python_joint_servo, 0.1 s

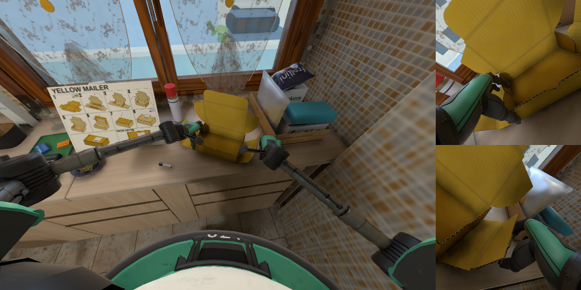R joints 15 36 -42 108 -9 -67 64, 490 -173 48, 25 -6 -97, 95 -18 25, 50, tips 15 14 124, 24 79 125, 6 79 125, -10 40 66, -22 39 59. L joints 49 46 -74 95 26 -41 49, 539 133 52, 17 -5 -98, -94 31 -18, 86, tips 15 -5 127, 20 -92 127, 3 -121 119, -12 -100 122, -28 -99 105. Torso joints 423. Base. Head 3 50. Camera 77 4 578, 64 4 -77, 6 -100 0
right.servo_j([0.257, 0.622, -0.732, 1.889, -0.156, -1.161, 1.109])
right.gripper.move(0.050)
right.move_thumb(0.015, 0.014, 0.124)
right.move_index(0.024, 0.079, 0.125)
right.move_middle(0.006, 0.079, 0.125)
right.move_ring(-0.010, 0.040, 0.066)
right.move_little(-0.022, 0.039, 0.059)
left.servo_j([0.852, 0.799, -1.291, 1.664, 0.448, -0.713, 0.862])
left.gripper.move(0.086)
left.move_thumb(0.015, -0.005, 0.127)
left.move_index(0.020, -0.092, 0.127)
left.move_middle(0.003, -0.121, 0.119)
left.move_ring(-0.012, -0.100, 0.122)
left.move_little(-0.028, -0.099, 0.105)
torso.move(0.423)
base.move(0.000, 0.000, 0.000)
head.move(0.059, 0.876)

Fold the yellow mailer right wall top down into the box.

right.servo_j([0.295, 0.581, -0.762, 1.851, -0.166, -1.176, 1.111])
right.move_little(-0.021, 0.040, 0.059)
left.servo_j([0.864, 0.788, -1.308, 1.638, 0.502, -0.729, 0.831])
left.gripper.move(0.072)
left.move_thumb(0.015, -0.006, 0.127)
left.move_index(0.021, -0.093, 0.127)
left.move_middle(0.004, -0.106, 0.124)
left.move_little(-0.028, -0.100, 0.105)
